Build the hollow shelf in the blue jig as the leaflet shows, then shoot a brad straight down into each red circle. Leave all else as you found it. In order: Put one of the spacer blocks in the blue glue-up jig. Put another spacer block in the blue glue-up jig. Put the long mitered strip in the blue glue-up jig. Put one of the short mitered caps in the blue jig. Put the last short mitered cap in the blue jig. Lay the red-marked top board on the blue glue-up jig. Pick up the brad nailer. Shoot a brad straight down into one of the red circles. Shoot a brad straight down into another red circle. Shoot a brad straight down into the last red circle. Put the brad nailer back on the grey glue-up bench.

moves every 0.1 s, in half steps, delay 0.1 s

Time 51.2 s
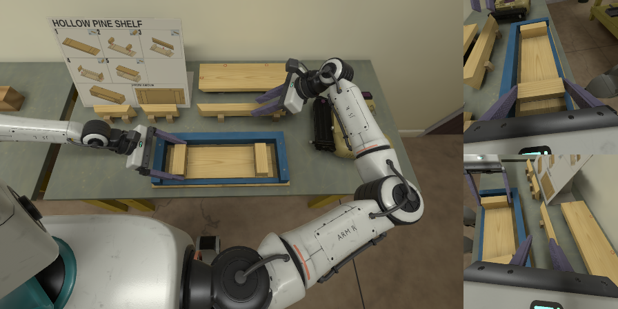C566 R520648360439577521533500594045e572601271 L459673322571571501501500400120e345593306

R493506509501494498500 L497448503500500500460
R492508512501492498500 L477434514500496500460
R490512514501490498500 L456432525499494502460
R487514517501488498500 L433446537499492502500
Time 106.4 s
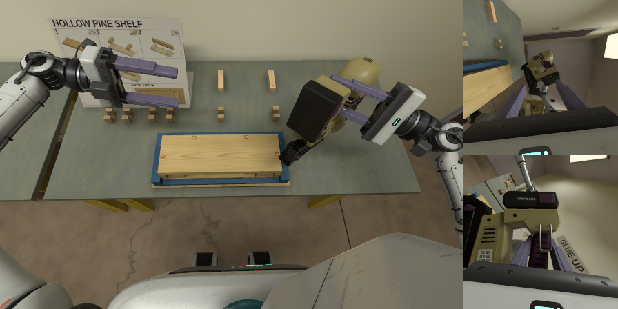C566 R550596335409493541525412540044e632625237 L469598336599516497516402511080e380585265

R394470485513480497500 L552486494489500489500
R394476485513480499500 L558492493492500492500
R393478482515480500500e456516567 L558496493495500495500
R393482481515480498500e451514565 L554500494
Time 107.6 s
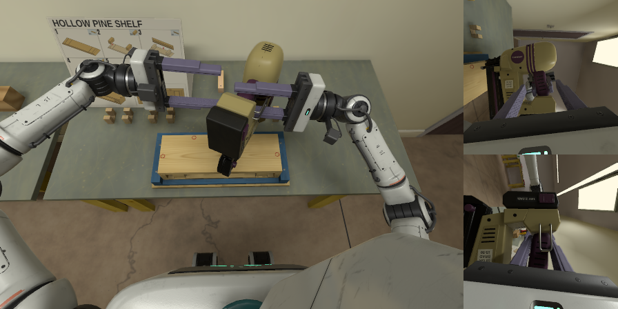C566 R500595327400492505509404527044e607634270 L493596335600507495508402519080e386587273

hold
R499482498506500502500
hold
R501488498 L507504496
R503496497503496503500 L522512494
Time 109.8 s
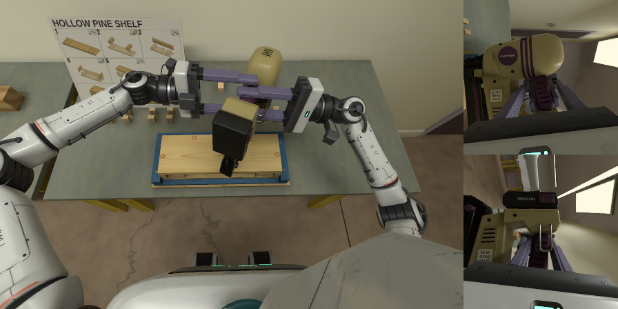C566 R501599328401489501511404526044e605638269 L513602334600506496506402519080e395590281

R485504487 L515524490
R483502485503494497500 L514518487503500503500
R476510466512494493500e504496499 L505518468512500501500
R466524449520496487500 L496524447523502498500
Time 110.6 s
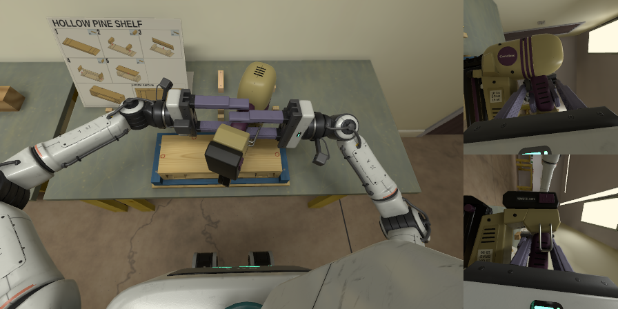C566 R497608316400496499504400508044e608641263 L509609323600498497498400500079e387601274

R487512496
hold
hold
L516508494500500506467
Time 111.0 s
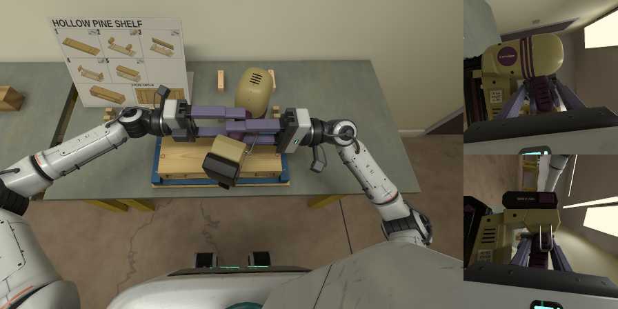C566 R496610314400498498502400503044e608641263 L507610321600496496496400495079e386603272

hold
hold
hold
hold
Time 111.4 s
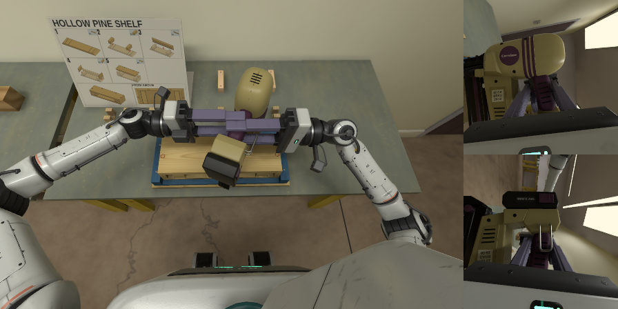C566 R496610314400498498502400504044e608641263 L507611321600496497496400496057e386603272

hold
L518500495503502505522
hold
L517500492503500503500
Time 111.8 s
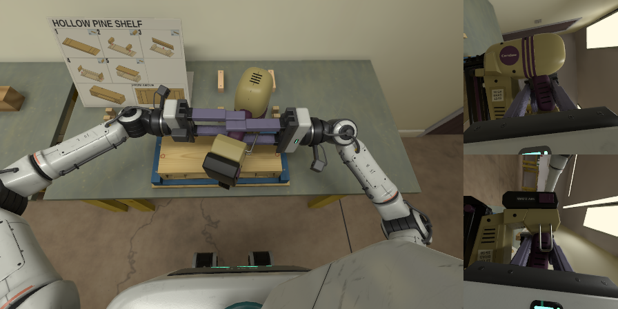C566 R496610314400498498502400504044e608641263 L507611321600498496497400496056e386602272

R487508501
L517494492
hold
R492500512492498500500 L523486506495502505500
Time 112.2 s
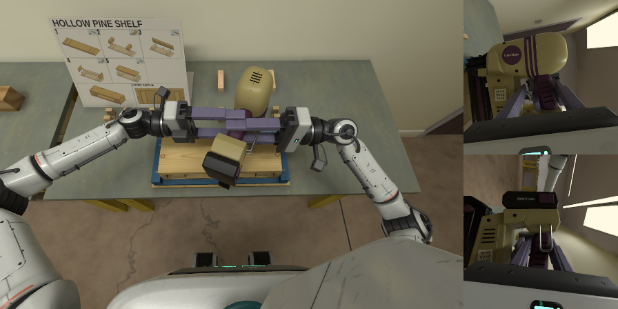C566 R496609314400498498502400504044e608641263 L507612321600498496498400495077e386603272

R503482534480498505500 L533476530480502511500
R511466551473496509500 L540470549471500515500e545442548
R512462555473496509500 L543472556468500516500
R503460540479498507500 L536470543475500514500
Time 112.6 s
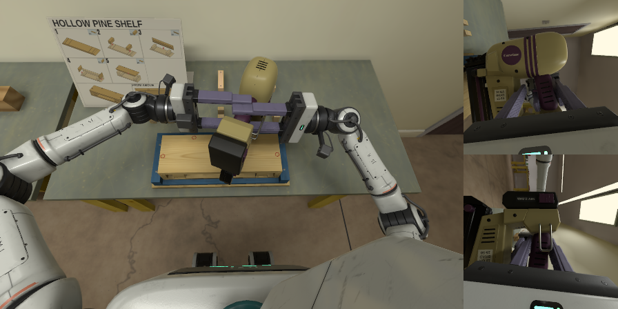C566 R500604323400491498508402519044e606640266 L511608329600503495503401511078e390597277

R492460514 L524466517
R484460491 L517462499
R482470484 L515472492
R483482487 L516484494
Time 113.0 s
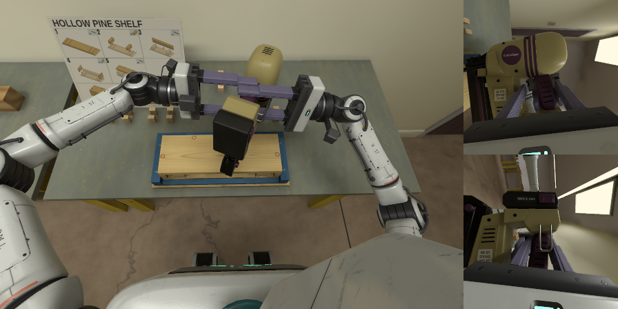C566 R502597328401488500511404526044e605637269 L513603333600506495507402518077e395591281

hold
hold
hold
R499492475503498497500 L540492482497502503500
R519494462 L566492471496504505500
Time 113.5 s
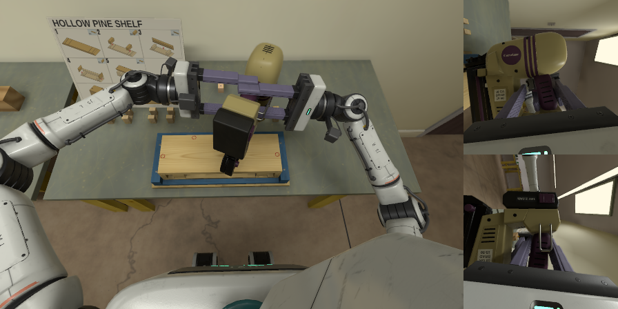C566 R502597328401488500511404526044e605637270 L513602334600506495507402518077e395590281

R540494445501500496500 L586494453498506506500
R547496434503500497500 L593494443499506504500
R544498433503500497500 L591496440499506502500
R538498440503498497500e543490443 L584498447499506504500
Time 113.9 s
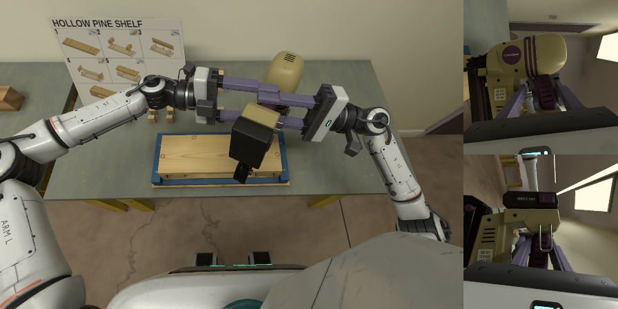C566 R514597321401489507513404526044e616637258 L525602326599507491508402519077e400590285

R524498451503496497500e532488459 L570500457499506504500
R509500461503494497500e520492474 L555502468
R495506472503494497500e505500489 L539506478499502504500
R485510479e499504498 L529512485
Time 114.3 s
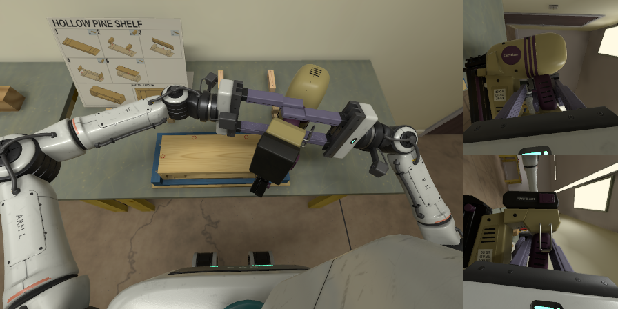C566 R524598313401488510514404525044e624635245 L536603318599506487508402519077e405592288

R480512484e496504505 L524512490
R476512483e496504507 L520510489503500505500
R466520466511492491500e500504500 L510510472513500499500
R457530446521492485500e503502490 L499508450521500493500
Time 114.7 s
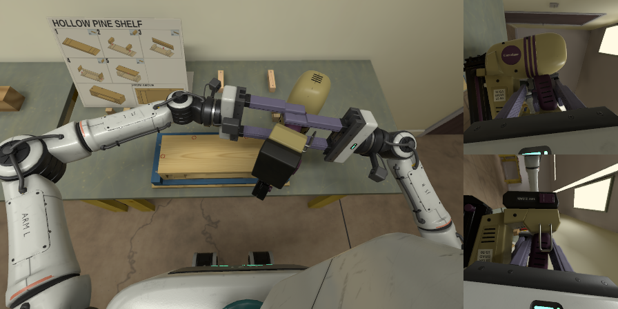C566 R525601312401488510514404525044e624636242 L537607317599506486508402518077e406594288

R451540437524494482500e504500485 L493512438525500491500
R454544441521494483500e504500485 L493514442525500491500
R464538459512492487500e501502496 L502510457520500495500
R473526478505492491500e500502508 L512502472510500501500
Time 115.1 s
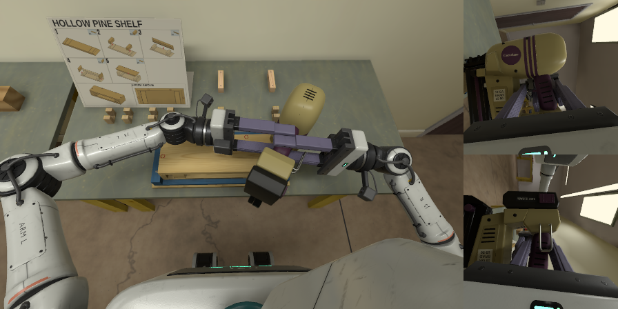C566 R520607302401495509505400507044e626636236 L532611307599499487499400501077e398604283

R480518490 L517496482503500503500
hold
hold
hold
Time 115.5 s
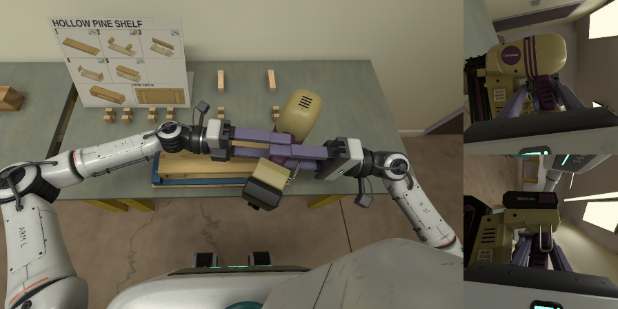C566 R519609299400498508502400503044e626636236 L531612305599497487497400496077e396607281

L522492489501502504469
hold
hold
hold
hold
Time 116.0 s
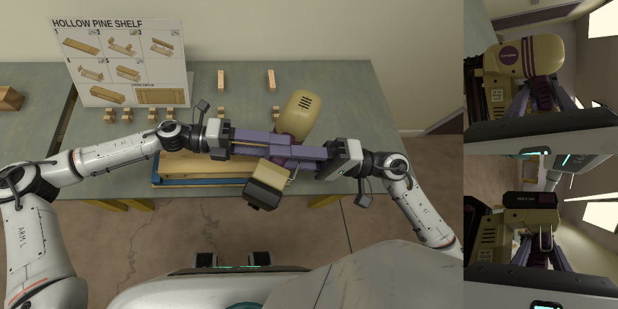C566 R519610299400498508503400503044e626636235 L531611304599497487497400496056e396607281

hold
L523498492503500503522
hold
hold
hold
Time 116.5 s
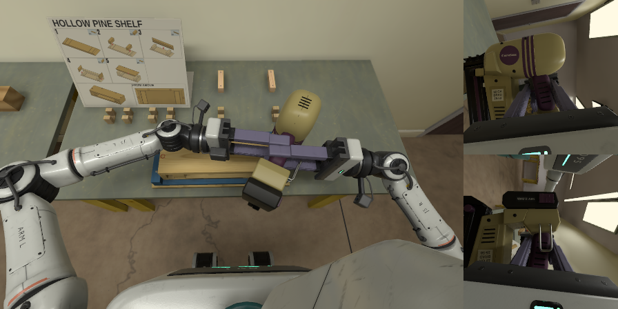C566 R518610299400498508502400503044e626636236 L530611305599498486497400497056e396606281

hold
L522488489
hold
hold
R490504507490496499500 L529482502492500506500
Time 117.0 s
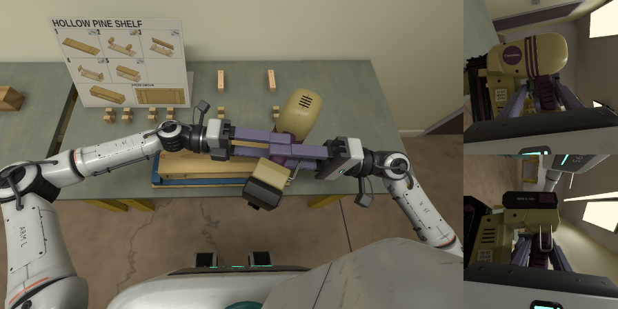C566 R519609299400498508503400504044e626636236 L531612305599498487497400495076e396607281

R500484529480496505500 L541472524480500513500
R510470546473496509500 L550466543472500517500e554420544
R511464551472496511500 L552468550469500520500e561416542
R502462536479496507500 L546468538476498518500e552428529
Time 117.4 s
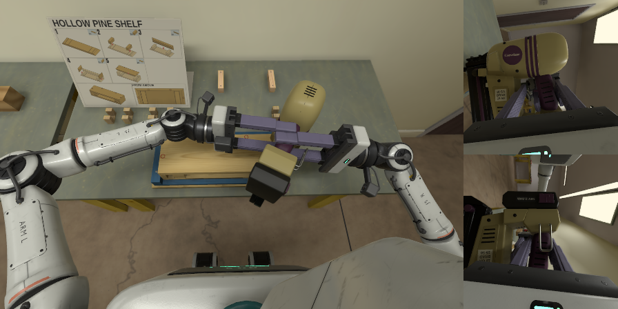C566 R522604306401493508509401515044e625636240 L534609311599502486503400508077e401599285

R489460509491496502500 L534462514e534448518
R478468490 L524466494496498505500e517460507
R475474485 L521470491e515470506
R475490485 L521486493
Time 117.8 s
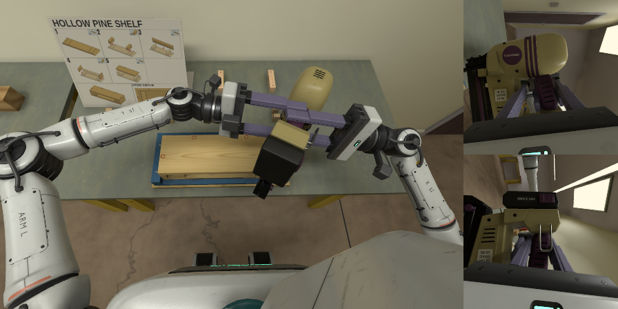C566 R526597312401488510514404525044e625634244 L537603317599506486508402518077e406590288

hold
hold
R449496488503490497500 L502490499500498506500
R421498494503488497500 L479488509500494508500
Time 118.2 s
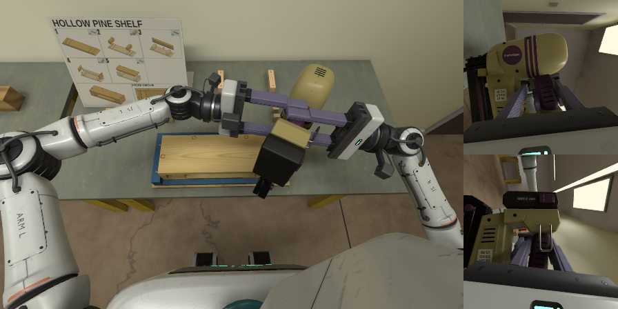C566 R526596312401488510514404525044e625634244 L537602317599506486508402518077e406590288

R391500496502484494500 L451488513500490506500
R373504494502480494500 L432490514498488506500
R365504493502478494500 L423490516498488506500
R364506495502480492500 L422490518498486506500
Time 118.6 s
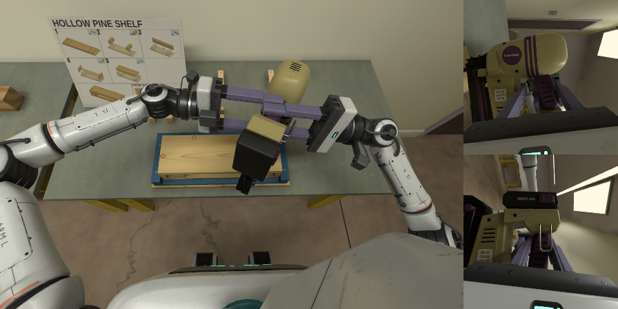C566 R511596315401487505514404525044e616637256 L522602321599507491508402518076e395589281

R383490509501486498500 L407496522499486504500e443482445
R395496512501488498500 L397492521501486502500
R395498512500488500500 L395490520502488501500
R395498512500490500500 L394490522502488499500
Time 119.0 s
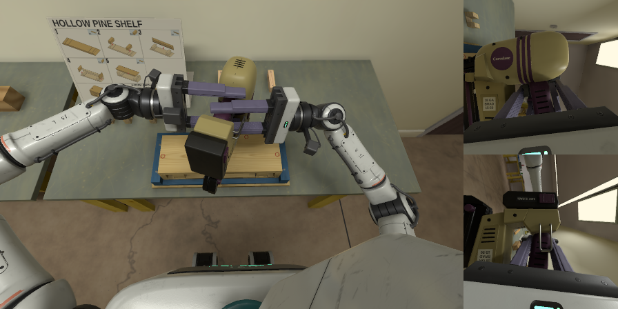C566 R485598317401491491507404526044e599638274 L503602325600509501509402520079e384587271

R399498511500490500500e417486545 L398490521501488498500
R406498509501490498500e420482540 L405488519501488498500
R424500506501492498500e432484529 L423490514502490499500
R443502503501494498500e450490517 L443492511502492499500
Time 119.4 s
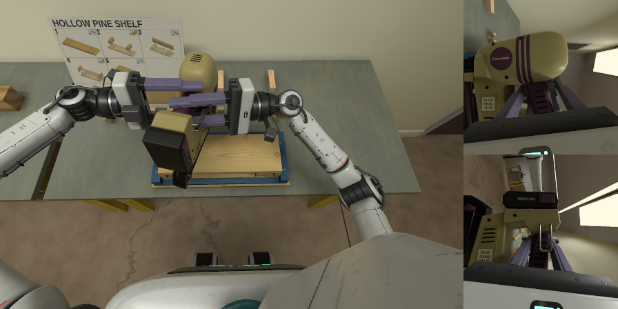C566 R464599320402490483505404527044e580636284 L481602330599509509507403521080e376588259

R466506501500496500500e469496508 L467496505
R484512498e485502500 L485502502
R493514496e495506496 L496502499
R496514493e499508496 L499500496504500499500
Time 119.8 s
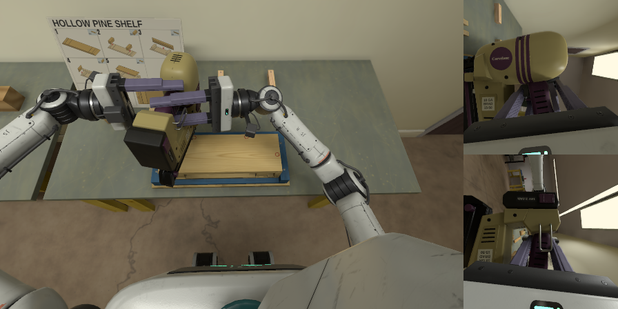C566 R455601321403490480504404527044e572635286 L472605332599509512506402521080e374590256

R494522471509498496500e507512491 L495500474514500496500
R489536451520498495500e513518485 L490504454524500494500
R487546442525498492500e517520482 L487508442531500494500
R490548447522498494500e515520483 L488510445531500494500
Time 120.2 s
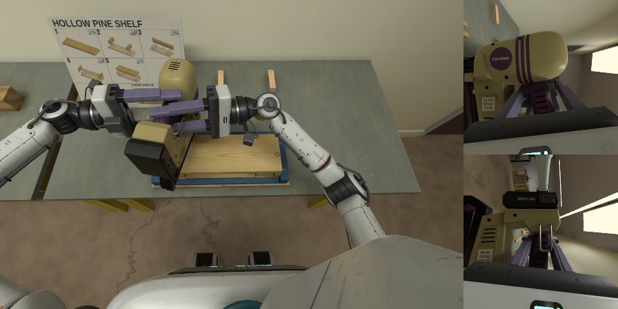C566 R454605316402494479502402518044e573637285 L471607327599506513504401512080e371592251

R495542467512498495500e510516486 L492508462522500494500
R497530487503498497500e505510491 L497500482511500497500
Re500508494 L499496496504502499500
hold
